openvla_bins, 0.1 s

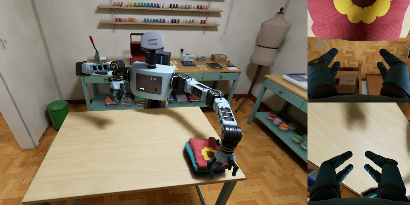R -237 -18 1069, -10 90 42, 62 -27 73, 27, tips 18 -22 131, 19 22 131, -19 21 131, -19 -22 131. L 320 330 784, -2 91 42, 99 -4 13, 94, tips 18 55 131, 19 -56 131, -19 -55 131, -19 55 131. Base. Camera 788, 4 -85 -53

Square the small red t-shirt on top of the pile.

128 128 128 128 128 128 61 128 128 128 128 128 128 128 128 128 128 128 128 127 134 132 128 128 128 216 128 128 128 128 128 128 128 128 128 128 128 128 128 128 128
